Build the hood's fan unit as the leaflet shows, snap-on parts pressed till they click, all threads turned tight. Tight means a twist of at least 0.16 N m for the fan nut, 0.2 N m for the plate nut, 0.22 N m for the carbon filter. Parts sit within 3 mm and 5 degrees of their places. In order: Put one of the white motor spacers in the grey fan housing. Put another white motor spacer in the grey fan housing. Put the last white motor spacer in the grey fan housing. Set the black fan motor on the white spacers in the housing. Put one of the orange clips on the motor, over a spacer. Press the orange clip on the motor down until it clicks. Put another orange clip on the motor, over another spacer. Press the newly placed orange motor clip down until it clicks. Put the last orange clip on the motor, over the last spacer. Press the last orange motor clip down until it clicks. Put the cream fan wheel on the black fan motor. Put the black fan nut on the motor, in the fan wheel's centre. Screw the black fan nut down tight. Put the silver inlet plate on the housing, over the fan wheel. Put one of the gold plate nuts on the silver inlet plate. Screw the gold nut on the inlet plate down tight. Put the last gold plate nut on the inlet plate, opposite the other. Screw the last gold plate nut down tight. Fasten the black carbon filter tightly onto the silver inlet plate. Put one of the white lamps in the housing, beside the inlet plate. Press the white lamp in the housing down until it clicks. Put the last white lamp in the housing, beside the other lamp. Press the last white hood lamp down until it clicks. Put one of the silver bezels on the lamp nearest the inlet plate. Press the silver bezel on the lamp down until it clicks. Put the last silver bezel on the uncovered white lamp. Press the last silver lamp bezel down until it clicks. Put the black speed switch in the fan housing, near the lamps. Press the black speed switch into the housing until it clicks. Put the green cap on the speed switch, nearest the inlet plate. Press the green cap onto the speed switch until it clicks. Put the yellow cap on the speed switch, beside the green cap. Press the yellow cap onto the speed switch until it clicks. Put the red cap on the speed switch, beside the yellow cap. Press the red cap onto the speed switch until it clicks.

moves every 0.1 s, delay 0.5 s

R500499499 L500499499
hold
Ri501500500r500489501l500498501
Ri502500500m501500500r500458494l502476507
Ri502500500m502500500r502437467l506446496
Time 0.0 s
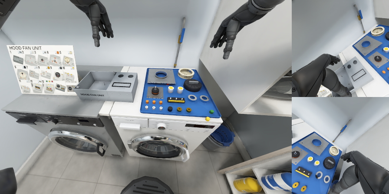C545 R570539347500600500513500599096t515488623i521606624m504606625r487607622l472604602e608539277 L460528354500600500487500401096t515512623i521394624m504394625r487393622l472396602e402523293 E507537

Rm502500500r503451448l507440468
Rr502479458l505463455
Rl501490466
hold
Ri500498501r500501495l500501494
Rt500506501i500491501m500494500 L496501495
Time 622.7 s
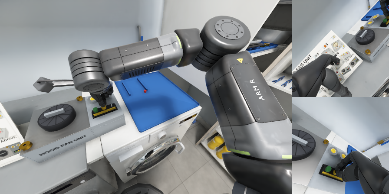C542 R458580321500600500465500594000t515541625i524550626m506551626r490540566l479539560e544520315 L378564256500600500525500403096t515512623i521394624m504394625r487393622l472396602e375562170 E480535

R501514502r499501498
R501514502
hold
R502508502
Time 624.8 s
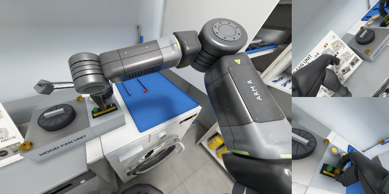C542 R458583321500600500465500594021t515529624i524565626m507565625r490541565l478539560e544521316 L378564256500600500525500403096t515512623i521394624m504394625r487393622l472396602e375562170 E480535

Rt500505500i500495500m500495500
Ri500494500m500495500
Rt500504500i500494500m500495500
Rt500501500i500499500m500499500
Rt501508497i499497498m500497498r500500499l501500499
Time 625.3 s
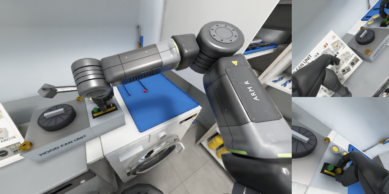C542 R458584321500600500465500594021t515529624i524565626m507565625r490541565l478539560e544522316 L378564256500600500525500403096t515512623i521394624m504394625r487393622l472396602e375562170 E480535

Rt501516495i499494497m499494497r500500497l501500497
Rt502519493i498491497m499492496
Rr500500497l501500497
R501498500i498491497m500492496r500500497
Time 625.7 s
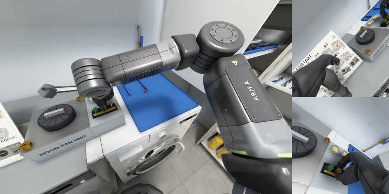C542 R458584321500600500465500594014t515531625i524559626m507560626r490541565l478539560e544522316 L378564256500600500525500403096t515512623i521394624m504394625r487393622l472396602e375562170 E480535

R501497500l500500498e498495497
R501497500t501514496i499492497m500493497r500500497l500500498
Rl500501498
Rr500501497l500501498
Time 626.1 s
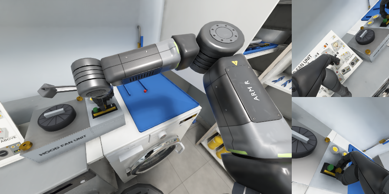C542 R458584321500600500465500594011t515534624i524559625m506560625r490541563l479539557e544522316 L378564256500600500525500403096t515512623i521394624m504394625r487393622l472396602e375562170 E480535

R501499500t501515495l500501498
hold
R501497500
R501495500r500501499l500501499
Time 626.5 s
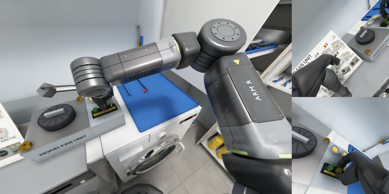C542 R458583321500600500465500594011t515533624i524559625m506560625r490540559l479539554e544520316 L378564256500600500525500403096t515512623i521394624m504394625r487393622l472396602e375562170 E480535

R501494500
hold
R501497500
hold
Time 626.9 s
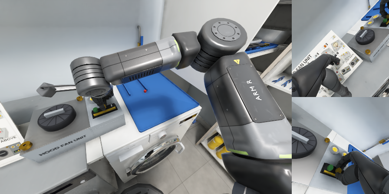C542 R458583321500600500465500594011t515533624i524559625m506560625r490541557l478541552e544520316 L378564256500600500525500403096t515512623i521394624m504394625r487393622l472396602e375562170 E480535

hold
hold
hold
hold
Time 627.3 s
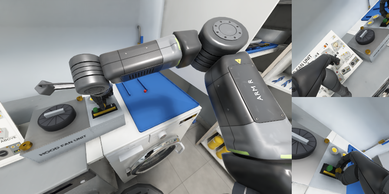C542 R458582321500600500465500594011t515533624i524559625m506560625r490542556l478542551e544520316 L378564256500600500525500403096t515512623i521394624m504394625r487393622l472396602e375562170 E480535

R502501500
R502502500
R502504500
R501505500
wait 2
Rt501512496i499494498m500495498r499501499
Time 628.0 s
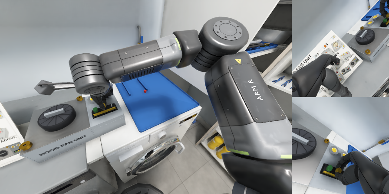C542 R458582321500600500465500594011t515533624i524559625m506560625r490542556l478542551e544520316 L378564256500600500525500403096t515512623i521394624m504394625r487393622l472396602e375562170 E480535

hold
hold
R501501500t501513496
Rt501510497i499496499m499496499
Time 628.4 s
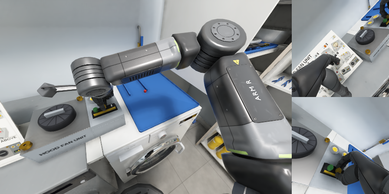C542 R458584321500600500465500594011t515533624i524559625m506560625r490542556l478542551e544521316 L378564256500600500525500403096t515512623i521394624m504394625r487393622l472396602e375562170 E480535

Rt500503499i500499499m500499499
R502500500t500499500i500501500m500501500
Rt500499500i500501500
Rt500498500i500502500m500502500
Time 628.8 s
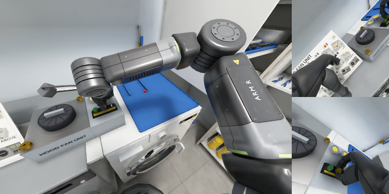C542 R458584321500600500465500594011t515533624i524559625m507560625r489543556l478542551e544521316 L378564256500600500525500403096t515512623i521394624m504394625r487393622l472396602e375562170 E480535

R501500500t500498500i500502500m500503500
Rt500498500i500502500
Rt500499500i500502500r500499501l500499501
R501498499i499502500m500501500r500499502
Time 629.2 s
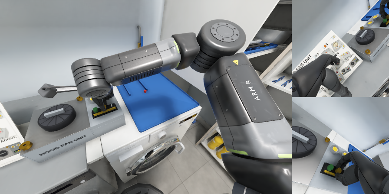C542 R458584321500600500465500594015t515531624i525560625m507561625r489543556l478542551e544521316 L378564256500600500525500403096t515512623i521394624m504394625r487393622l472396602e375562170 E480535

R501494499r500500505l501498505
R501489500t500503500i499498500m500498500r500498509l501498508
R500488501t500505500i500496500m500496500
R500490502i500496500m500496500
Rt500504500i500496500m500495500
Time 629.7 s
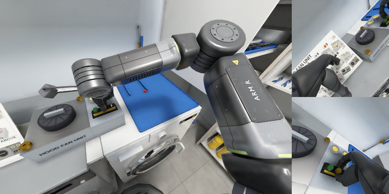C542 R458584321500600500465500594019t515529624i524563625m507564625r490542556l478541551e544521316 L378564256500600500525500403096t515512623i521394624m504394625r487393622l472396602e375562170 E480535

Rt500504500i500496500m500496500
Rt500504500i500496500m500495500
Rt500504500i500495500m500495500
Rt500504500i500495500m500495500
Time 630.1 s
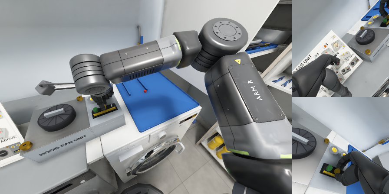C542 R458581321500600500465500594014t515533624i524561625m507561625r490540565l478539559e544520316 L378564256500600500525500403096t515512623i521394624m504394625r487393622l472396602e375562170 E480535

Rt500504500i500495500m500496500
Rt500504500m500497500
R501501500t500504499i499497499m500497499
R501504500t501511496i498494498m499494497r500501498l501501498
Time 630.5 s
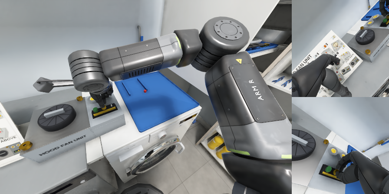C542 R458580321500600500465500594004t515537624i524556625m507556625r490540566l478539560e544520315 L378564256500600500525500403096t515512623i521394624m504394625r487393622l472396602e375562170 E480535

R502507500t501512496m499494497r500500497l501501497
R502511500t502516493i498492497m499492496r500500497
R502513501t502517493r500500497l501500498
R502514502t501511496i499495498m500496498r500500497l500500498
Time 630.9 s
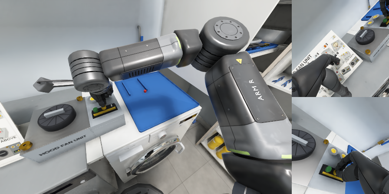C542 R458580321500600500465500594000t515541625i524551626m507551625r490540566l478539560e544520315 L378564256500600500525500403096t515512623i521394624m504394625r487393622l472396602e375562170 E480535

R501515502t501507498i500497499m500499500l500500498
R501516502r500501498l500501498
R501515502r500501500l500501500
R501510502i499496498m500498499
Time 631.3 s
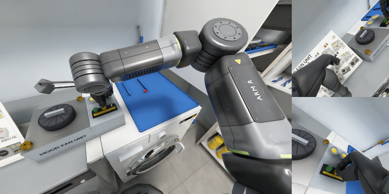C542 R458581322499600501465499594000t515542624i523550625m506549624r490540563l479540557e544521317 L378564256500600500525500403096t515512623i521394624m504394625r487393622l472396602e375562171 E480535

R501505502t501508497
R502500501t500503499i499501500m500502500r500500501l501499501
R502497500t500494500i500508501m500510501r500500502l500500502e500494497
R502496499t500488501i500513501m501514501l500500502
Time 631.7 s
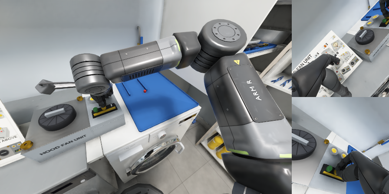C542 R457581322498600501465499594000t515542624i524550625m506549624r490541560l478540554e543521317 L378564256500600500525500403096t515512623i521394624m504394625r487393622l472396602e375562171 E480535

Rt500487501i501512500m500512501r500500502l500500502
Ri500508499r500500502l500500502
Ri500503500r500500502
Rr500500502l500500501
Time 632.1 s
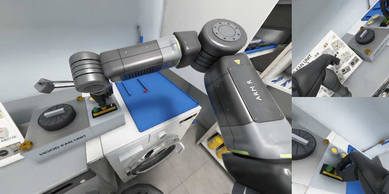C542 R458581321500600500465500594000t516542624i524551625m507551624r490541561l479540555e544520316 L378564256500600500525500403096t515512623i521394624m504394625r487393622l472396602e375562170 E480535

R501500500
R501503500l501499500
R501507500r500499501
R501509500l501499501
